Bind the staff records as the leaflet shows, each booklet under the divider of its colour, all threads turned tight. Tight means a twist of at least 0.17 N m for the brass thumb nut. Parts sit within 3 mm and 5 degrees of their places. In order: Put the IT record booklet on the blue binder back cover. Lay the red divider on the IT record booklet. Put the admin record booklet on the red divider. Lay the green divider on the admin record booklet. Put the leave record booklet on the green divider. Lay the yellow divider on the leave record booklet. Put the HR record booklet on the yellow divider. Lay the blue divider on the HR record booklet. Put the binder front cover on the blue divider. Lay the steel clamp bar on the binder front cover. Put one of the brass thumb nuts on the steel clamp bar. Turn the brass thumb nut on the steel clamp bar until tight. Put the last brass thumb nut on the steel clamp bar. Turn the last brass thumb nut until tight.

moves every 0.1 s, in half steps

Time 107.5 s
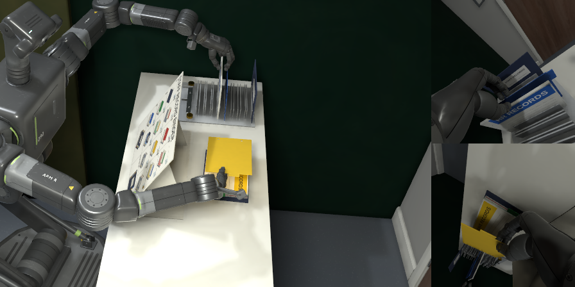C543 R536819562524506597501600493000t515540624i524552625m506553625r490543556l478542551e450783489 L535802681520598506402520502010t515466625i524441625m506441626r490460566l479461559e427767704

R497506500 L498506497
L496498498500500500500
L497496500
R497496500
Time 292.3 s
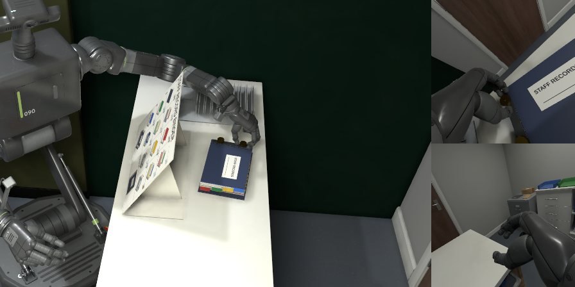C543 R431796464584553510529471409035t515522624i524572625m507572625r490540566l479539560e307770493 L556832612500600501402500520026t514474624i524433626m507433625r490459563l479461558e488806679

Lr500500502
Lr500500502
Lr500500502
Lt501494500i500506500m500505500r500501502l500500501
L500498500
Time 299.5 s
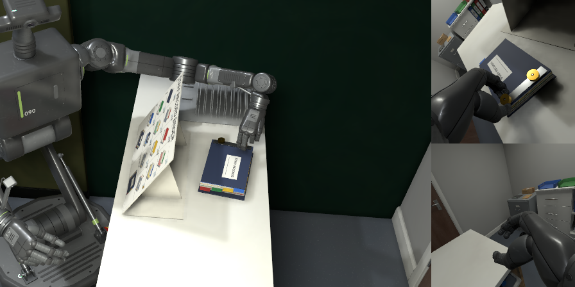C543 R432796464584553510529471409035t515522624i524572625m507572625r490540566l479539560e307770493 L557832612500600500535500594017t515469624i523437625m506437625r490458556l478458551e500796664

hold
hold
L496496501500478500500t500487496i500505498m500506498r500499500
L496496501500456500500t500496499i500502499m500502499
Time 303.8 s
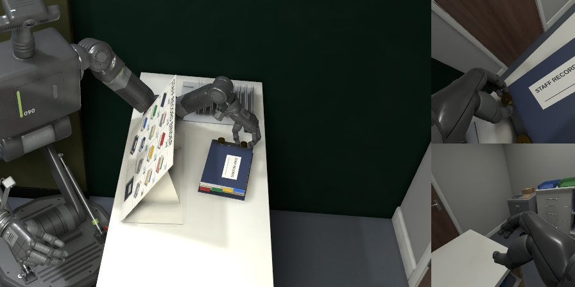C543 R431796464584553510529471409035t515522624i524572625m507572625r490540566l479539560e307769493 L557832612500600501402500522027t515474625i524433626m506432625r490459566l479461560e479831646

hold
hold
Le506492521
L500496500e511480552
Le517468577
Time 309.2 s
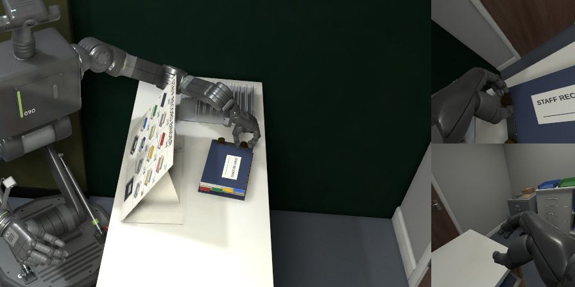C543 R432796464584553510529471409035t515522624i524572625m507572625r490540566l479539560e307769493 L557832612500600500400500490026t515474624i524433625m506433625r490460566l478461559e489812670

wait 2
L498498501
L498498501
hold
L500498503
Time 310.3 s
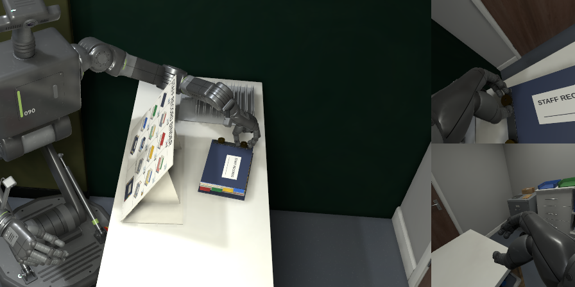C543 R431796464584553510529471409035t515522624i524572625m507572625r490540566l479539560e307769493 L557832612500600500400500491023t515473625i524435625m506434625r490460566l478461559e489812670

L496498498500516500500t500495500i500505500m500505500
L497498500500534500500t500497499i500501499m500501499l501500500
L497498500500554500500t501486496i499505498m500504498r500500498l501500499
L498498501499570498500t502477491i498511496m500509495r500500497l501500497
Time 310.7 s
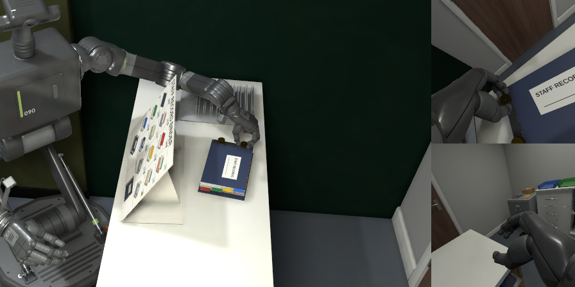C543 R432796464584553510529471409035t515522624i524572625m507572625r490540566l479539560e307769493 L557832612500600501401500511018t515469624i524436625m506437625r490460566l479461559e488810674

L500496500499574498500t503474490i498514496m500512495r500500497
L500496500499572498500t502474489i498514495r500500497l501500497
L500496500500568500500t502473489i498515495m499513495r500500497
L500496500500568500500t502474489m499512495r500500497l500500498
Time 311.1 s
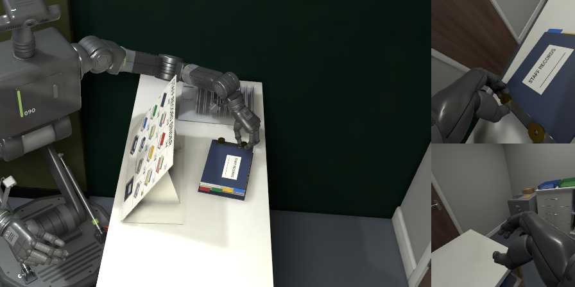C543 R432796464584553510529471409035t515522624i524572625m507572625r490540566l479539560e307769493 L557832612500600500417500555015t516468624i524438625m506438624r490460562l479461556e486807681

L500496500500568500500t501476490i497513495m500511495r500500497l500500498
L499496498499570498500t501478492i497511496m500509496l500500498
L499496498499572498500t500480493i498510497r500499497l500499498
L499496498500570500500t500480493m500508497l500499498
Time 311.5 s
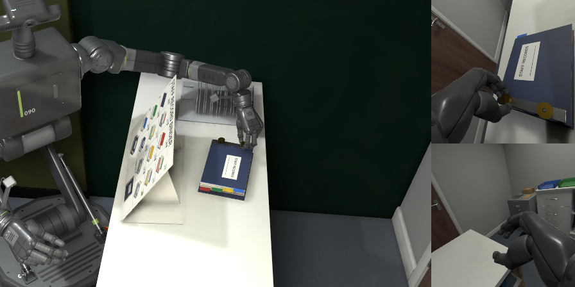C543 R432796464584553510529471409035t515522624i524572625m507572625r490540566l479539560e307769493 L557832612500600500455500589015t516468624i524438625m505439624r490459558l479460553e488804681

L499496498500570500500t500482494i498509497m500507497
L499496498500568500500i498509497r500499499l500499499
L497496500500566500500t500483494i498508497m500506497
L497496500500564500500r499499499l500499499
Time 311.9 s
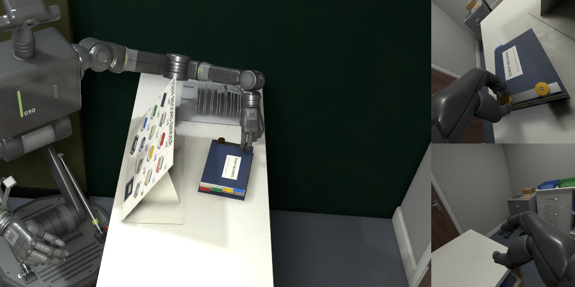C543 R432796464584553510529471409035t515522624i524572625m507572625r490540566l479539560e307769493 L557832612500600500493500600016t516469624i523438625m505438624r490459557l478459551e494800674

L497496500500564500500i499509497r499499499
L497496500499562498500t500480493i499510497m501508497
L497496500499542498500t500478492i498511496m501509496r500499499
hold
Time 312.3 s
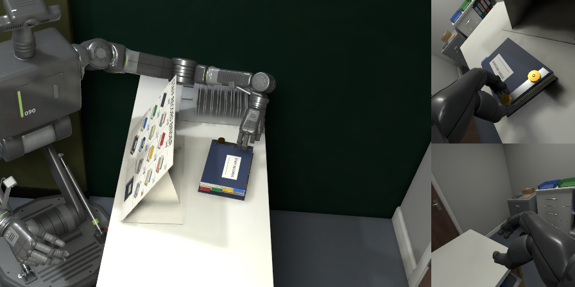C543 R432796464584553510529471409035t515522624i524572625m507572625r490540566l479539560e307769493 L557832612500600499532501595016t516468624i524438625m506438624r490458556l478458551e499798664

L496496498t500479492r500499500
L496496498502500499500
hold
L497496500502488499500t500489497i499505499m500504499
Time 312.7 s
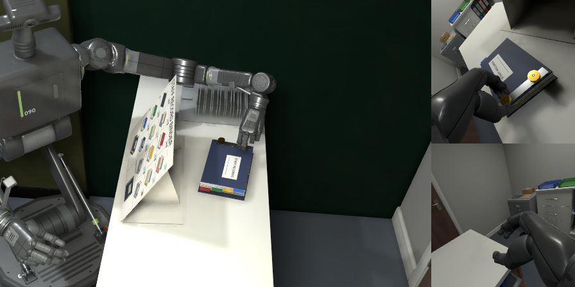C543 R432796464584553510529471409035t515522624i524572625m507572625r490540566l479539560e307769493 L557832612500600500532500595016t515469624i524438625m506438624r490457556l478458551e499798664

L497496500500466500500t500499500i500499500m500500501
L497496500500442500500t500501500m500499500
L498498501500422500500t501501500i500498500m500498500
L498498501500414500500t501501499i500498500m500498499e459516565
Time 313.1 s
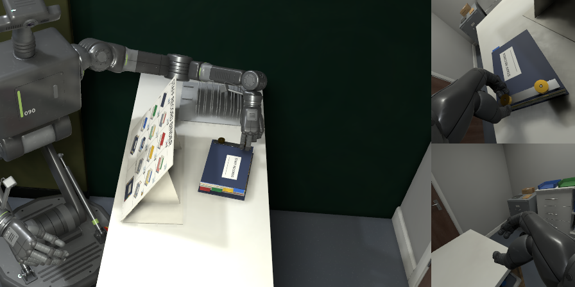C543 R432796464584553510529471409035t515522624i524572625m507572625r490540566l479539560e307769493 L557832612500600500492500600021t514472624i524436625m507436625r490457556l478458551e495800673

L497496500500412500500i500498500m500498500
L497496500500414500500
L497498500500412500500
L497498500500412500500
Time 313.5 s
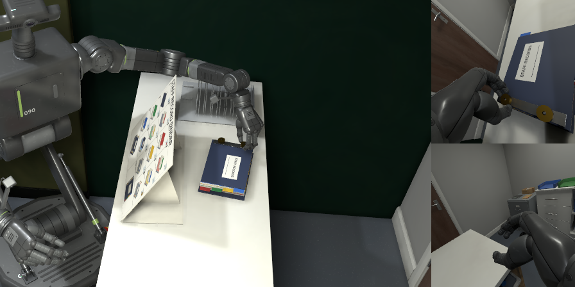C543 R431796464584553510529471409035t515522624i524572625m507572625r490540566l479539560e307769493 L557832612500600501439500579022t515472623i524434625m507435625r490457556l478458551e488802682

L499498498499412498500t500501501m500499500r500501502l500501501e488518504
L499498498499412498500i500499500r500500503l500501503
L500498500498412501500m500499500r500502505
L500496500498410501500t500501500m500499500r500501504l501502506
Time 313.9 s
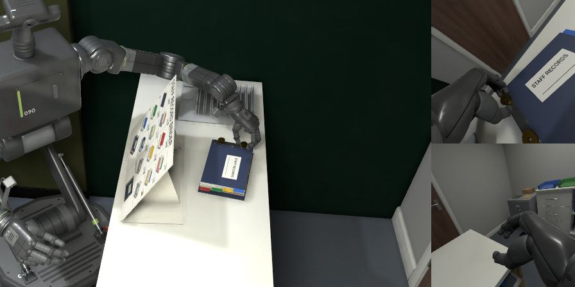C543 R432796464584553510529471409035t515522624i524572625m507572625r490540566l479539560e307769493 L557832612500600500408500539024t515473624i524434625m507434625r490458559l478459553e487805681

L500498500500408500500r500500504
L499496498502424499500r500499503l500500503
L499496498502456499500r500500502l500500502
Lr500500502
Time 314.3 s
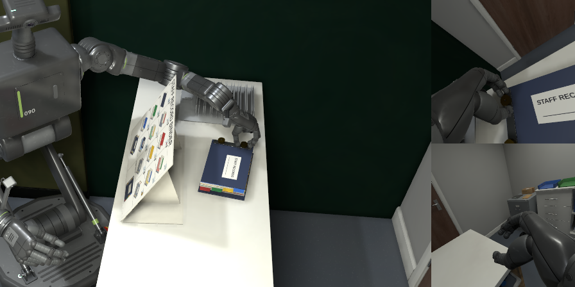C543 R432796464584553510529471409035t515522624i524572625m507572625r490540566l479539560e307769493 L557832612501600500400501490026t515474624i524433625m507433625r490458564l478461558e490808673

Lr500501501
Lr500501501l501500501
L498498501t500498500i500501500m500502500r500501502
Lt500496500i500503500m500504500
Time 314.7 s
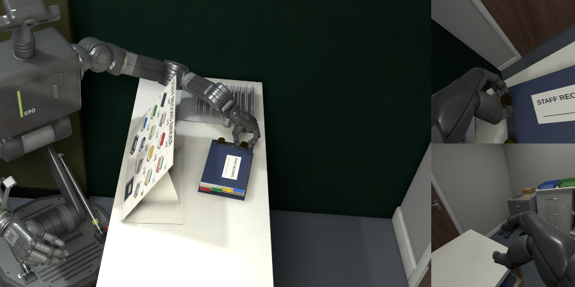C543 R432796464584553510529471409035t515522624i524572625m507572625r490540566l479539560e307769493 L557832612500600501400501490025t515473624i524434625m507433625r490459565l479461559e491808672

L498498501500504500500t500496500i500503500m500504500
L498498501500516500500t500501500i500504500m500504500
L498498501500532500500t500499500i500499500m499500500
L498500501498552501500t501488497i499503499m499504498r500500498l500500499
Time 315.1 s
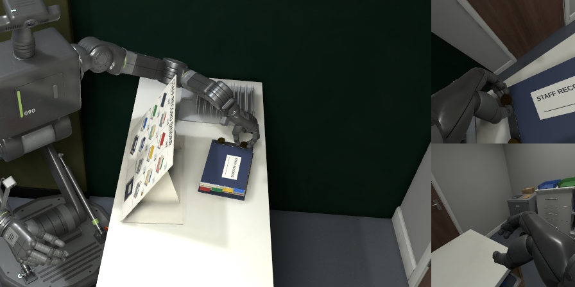C543 R432796464584553510529471409035t515522624i524572625m507572625r490540566l479539560e307769493 L557832612500600501400500504020t515472624i524436625m506437625r490459566l479461560e490807675

L498498501498564501500t502476492i498509497m499509496r500500497l500500497
L498498501500568500500t502475491i498512496m500511495r500500497
L500496500499564498500t502476491i498513496m500511495r500500497l501500497
L500496500499562498500r500500497
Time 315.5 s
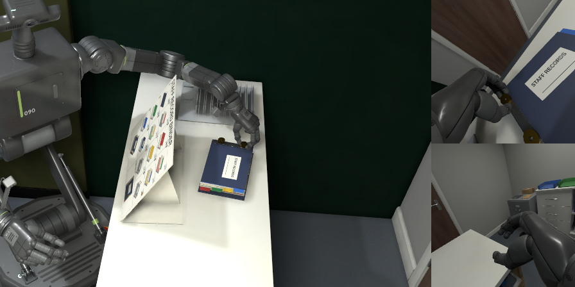C543 R432796464584553510529471409035t515522624i524572625m507572625r490540566l479539560e307769493 L557832612500600500411500546016t516468624i523437625m506439624r490460562l479461556e487804682

L500496500499562498500i499513496m500511496r500500497l501499498
L500496500500562500500r500500497l500499498
L499496498500562500500
L497496500500564500500t501477492i498512496m500510496r500499497l500500498
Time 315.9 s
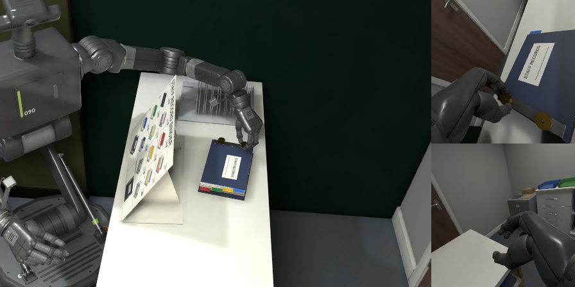C543 R432796464584553510529471409035t515522624i524572625m507572625r490540566l479539560e307769493 L557832612500600500433500574016t516469624i524437625m506439625r490460559l479460554e488801683

L497498500500564500500t501479492i498511496m500509496l500499498
L497498500500564500500t501480493i498510497m499508496r500499498
L497496500500562500500t501482494l500499499
L497496500500560500500i498509497m499508497r499499499l500499499
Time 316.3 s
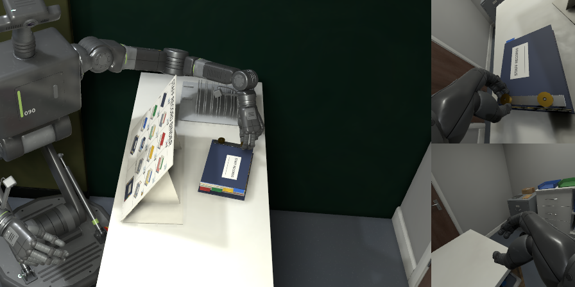C543 R432796464584553510529471409035t515522624i524572625m507572625r490540566l479539560e307769493 L557832612500600500474500597016t515469624i524437625m505439624r490459557l478459552e491799680

L497496500500558500500m500507497
L497496500499554498500r500499499
L497498500499554498500i499510497r500499499
L497498500502556499500
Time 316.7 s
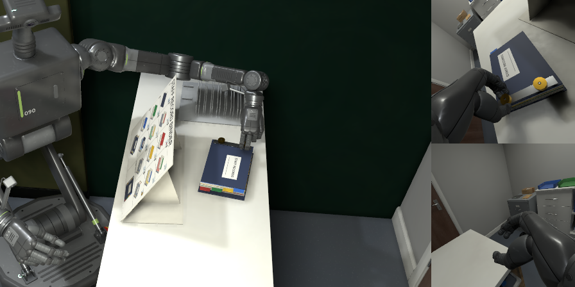C543 R432796464584553510529471409035t515522624i524572625m507572625r490540566l479539560e307769493 L557832612500600499511501599016t515469624i524437625m505439625r490457556l478458551e496798672

L497498500502556499500t500481494m500508497
L497496500500538500500
L497496500500516500500t501480493i498511497
hold
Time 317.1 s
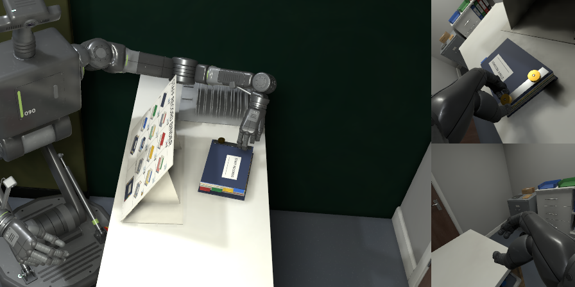C543 R432796464584553510529471409035t515522624i524572625m507572625r490540566l479539560e307769493 L557832612500600499532501595016t515469624i523437625m506439625r490457556l478458551e500797664

hold
Lt501481494i499509497m500507497
hold
L496496501t501483494
hold
Li499508497m500506497
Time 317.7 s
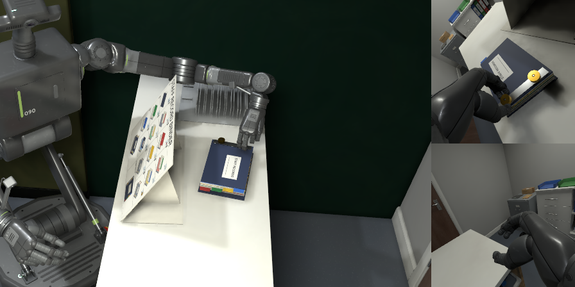C543 R432796464584553510529471409035t515522624i524572625m507572625r490540566l479539560e307769493 L557832612500600500532500595016t514469624i524437625m506439625r490457556l478458551e500797664

hold
Lt501482494i498509497m500507497
Lt501480493i498510497m500508497
L497496500500488500500t501490497i499505498m500504498
L497496500500468500500t501500500i501500500m500501500
L497496500500444500500t500501500i501499500m500499500
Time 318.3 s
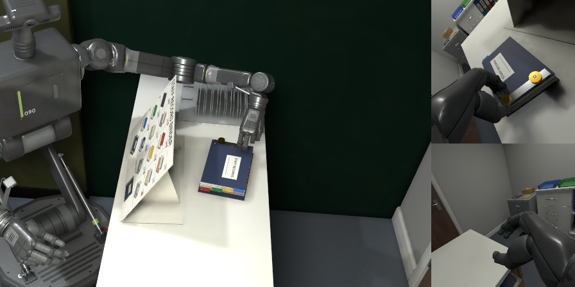C543 R432796464584553510529471409035t515522624i524572625m507572625r490540566l479539560e307769493 L557832612500600500524500597018t514470624i524437625m506438625r490457556l478458551e498798667

L496496501500426500500t500501500i500498500m500498500
L496496501500416500500t501501500i500497500m500498500
L497496500499416498500t501501500m500498500
L497496500499414498500i500499500e467502549
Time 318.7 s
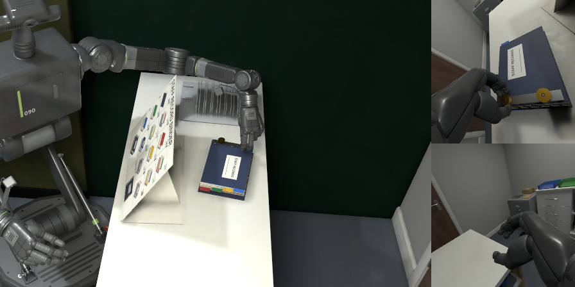C543 R431796464584553510529471409035t515522624i524572625m507572625r490540566l479539560e307769493 L557832612500600500472500596023t514472624i524434625m506435625r490457556l478458551e492798680

L498496501500412500500m500500499
L497498500500410500500t500501500m500499500r500502502l500501501
L499498498500410500500i500499500m500498500r500502506l501502505
L499498498500410500500l500501504e500512493
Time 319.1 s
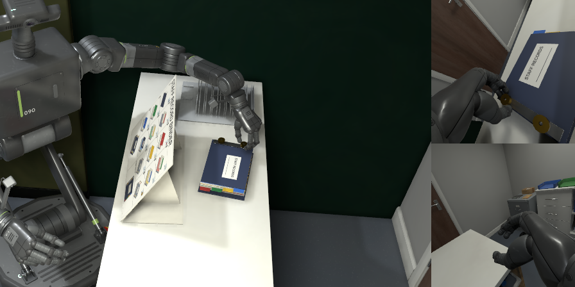C543 R431796464584553510529471409035t515522624i524572625m507572625r490540566l479539560e307769493 L556832612500600501424500565024t514473624i524434625m506434625r490459558l478459553e488798685

L500498500498412501500t501501500m501499500l500501502
L500498500500408500500r500500502l501502503
L500498500500406500500r500500502
L499498498499422498500r500500502l501500504
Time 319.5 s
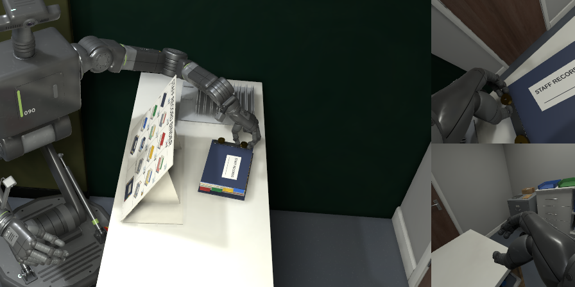C543 R431796464584553510529471409035t515522624i524572625m507572625r490540566l479539560e307769493 L556832612500600500401500510026t515474624i524433625m507433625r490459563l479462557e490802679

L499496498499454498500r500500502l500500502
Lr500500502
Ll500500501
Lr500500501
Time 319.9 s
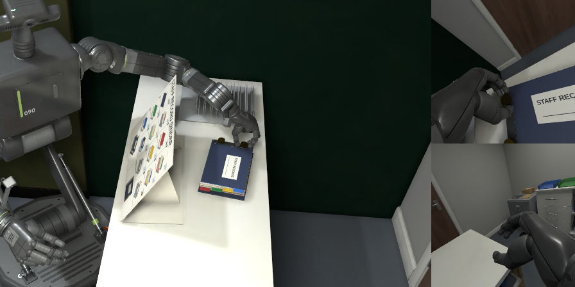C543 R432796464584553510529471409035t515522624i524572625m507572625r490540566l479539560e307769493 L557832612501600500400501490026t515474624i524433625m507433625r490459565l479461559e492804675

hold
hold
L498500501
L500500503
hold
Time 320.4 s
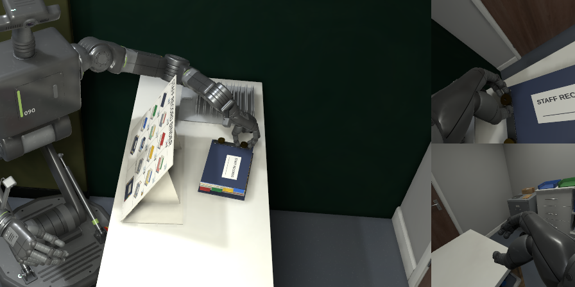C543 R432796464584553510529471409035t515522624i524572625m507572625r490540566l479539560e307769493 L557832612500600500400500490026t515474624i524433625m507433625r490459566l479461560e491804675

L500498500
hold
hold
Lt500498500i500501500m500502500
L498498501500504500500t500496500i500503500m500504500
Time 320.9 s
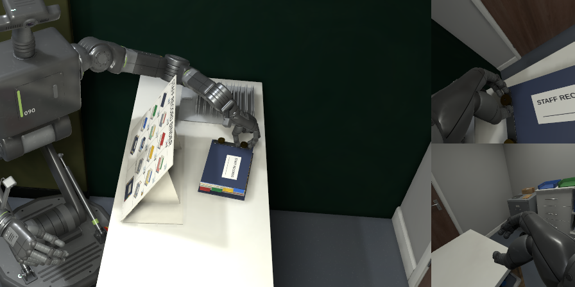C543 R432796464584553510529471409035t515522624i524572625m507572625r490540566l479539560e307769493 L557832612500600500400500490024t515473624i524434625m507434625r490459566l479461560e491804675

L497498500500516500500
L499496498500532500500t500499500i499503500m500504500
L500496500500550500500t500501500i500503500m500500501
L498498501500562500500t500495499i499501500m500502499
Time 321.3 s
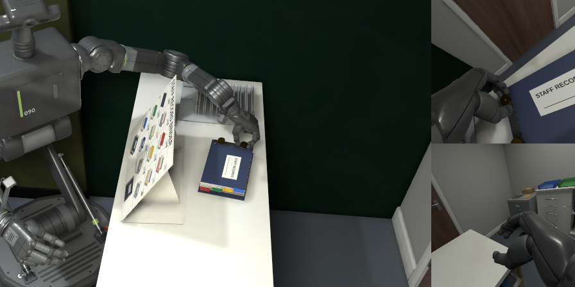C543 R432796464584553510529471409035t515522624i524572625m507572625r490540566l479539560e307769493 L557832612500600500401500515021t515472624i524437625m507437626r490459566l479461560e490802679

L498498501500566500500t501482495i499506498m499507497r500500498l500500498
L498498501500566500500t502472490i498511496m499512494r500500497l501500497
L500496500499564498500t502472488i498514495m499513494r500500497
L500496500499564498500t502472489i498515495m500513495r500500497l501499497
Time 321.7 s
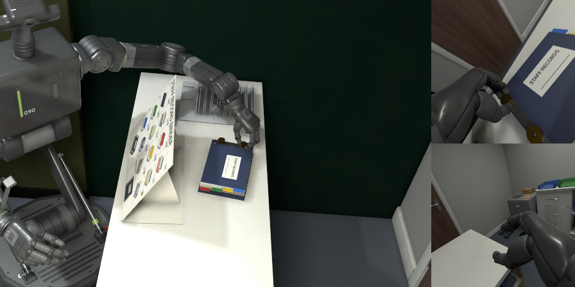C543 R431796464584553510529471409035t515522624i524572625m507572625r490540566l479539560e307769493 L557832612500600500416500555015t516468624i524437625m506439624r490460563l479461557e488798685

L500496500500562500500r500500497
L499496498500564500500l500500498
L499496498500564500500t501475490i498513495m499511495r500500497l500500498
L499496498500564500500t501478492i498511496m499509496l500500498
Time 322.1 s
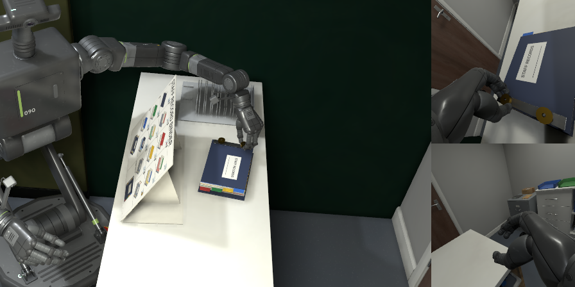C543 R432796464584553510529471409035t515522624i524572625m507572625r490540566l479539560e307769493 L557832612500600500446500584015t516468624i524437625m506439625r490460559l479460554e489796685

L497496500500562500500t500480493i498510497m500508496r500499497l500499498
L497496500499560498500t500482494i498509497m500507497l500499498
L499498498499558498500t500483494
L499496498500558500500i498509497m500507497r500499499l500499499
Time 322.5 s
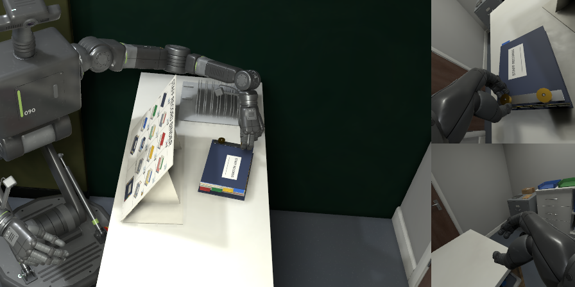C543 R432796464584553510529471409035t515522624i524572625m507572625r490540566l479539560e307769493 L557832612500600499483501599016t516469624i524437625m505439625r490459557l478459552e492796680

L497496500502556499500l500499499
L497496500502554499500t499482494r499499499
L497498500502556499500t499481494i499510497m500508497r499499499
L497498500500556500500t499480493
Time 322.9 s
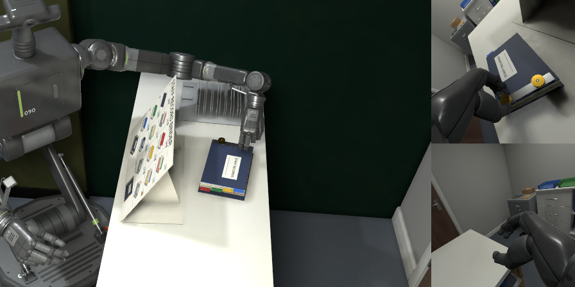C543 R432796464584553510529471409035t515522624i524572625m507572625r490540566l479539560e307769493 L557832612500600500520500598016t516469624i524437625m506439625r490457556l478458551e497796670

L497496500500540500500
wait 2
Lt500481494
hold
Lt500482494i498509497m500507497
Li498508497
L496496498t500483494
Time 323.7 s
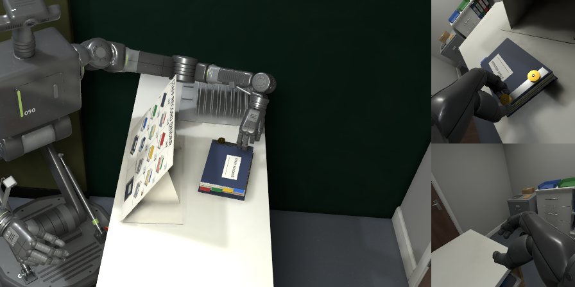C543 R432796464584553510529471409035t515522624i524572625m507572625r490540566l479539560e307769493 L557832612500600500532500595016t515469624i524438625m505439625r490457556l478458551e500796665

hold
hold
L497496500500478500500t500486496i499506498m500505498
L497496500500454500500t500495499i500502500m500502500
L497496500500434500500t500501500i500499500m500499500
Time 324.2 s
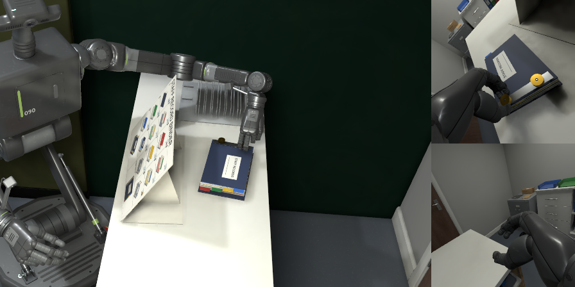C543 R432796464584553510529471409035t515522624i524572625m507572625r490540566l479539560e307769493 L557832612500600500513500599018t514470624i524437625m505438625r490457556l478458551e498796669

L497496500500426500500t501501500i500499500m500499500
L497496500499426498500t501501500i500498500m500498500
L497496500499428498500t501501500i500497500m500498500
L497496500500428500500t501501500i500498500
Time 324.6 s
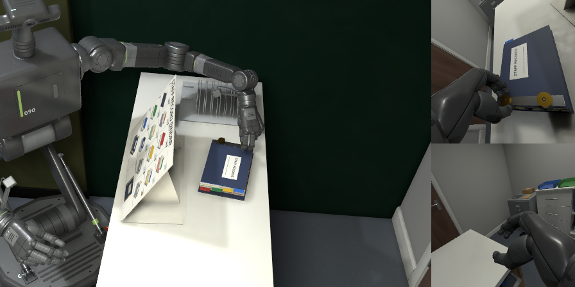C543 R431796464584553510529471409035t515522624i524572625m507572625r490540566l479539560e307769493 L557832612501600500466500594022t515472624i524435625m506435625r490457556l478458551e492794682

L497496500500424500500i499500500
L498498501500420500500i500501500e483496525
L499498498498418501500
L499498498498416501500
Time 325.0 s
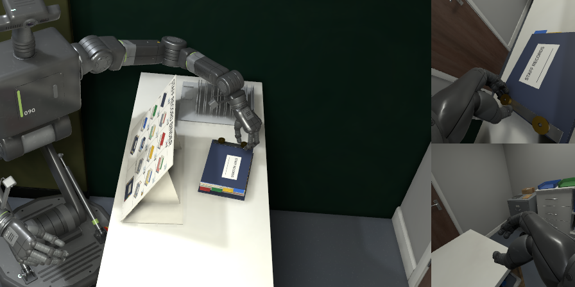C543 R431796464584553510529471409035t515522624i524572625m507572625r490540566l479539560e307769493 L557832612500600500423500564023t515473624i524435625m506435625r490457556l478458551e489793687

L499498498500416500500t500501500m500499500r500500501l500500501
L500498500500414500500i500499500m500498500r500500503l500501503
L500496500500416500500r500501502l501502502
L500496500499442498500r500501502l501501502
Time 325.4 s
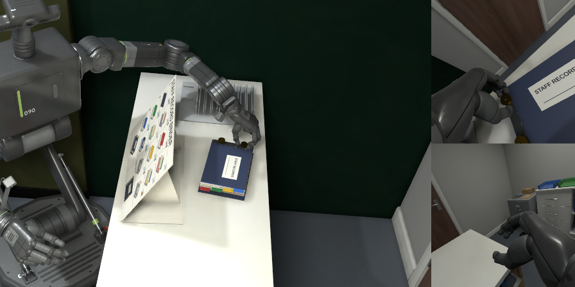C543 R431796464584553510529471409035t515522624i524572625m507572625r490540566l479539560e307769493 L557832612500600500401500514025t515474624i524435625m506433625r490458558l478460553e491794683

Lr500500502
L498498501500494500500i500499500r500500502l500500502
Lm501500500r500500502
Lr500500502l500500502
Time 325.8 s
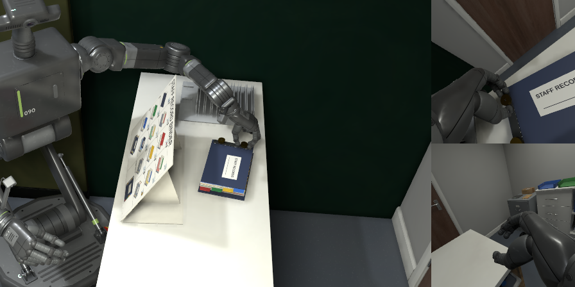C543 R432796464584553510529471409035t515522624i524572625m507572625r490540566l479539560e307769493 L557832612500600500400500508025t515474624i524434625m506433625r490458561l478460556e492795681

Li499499501r500500502
Lr500500502l500500502
Lr500500502
L500500503r500500502l501500502
hold
Lr500501501
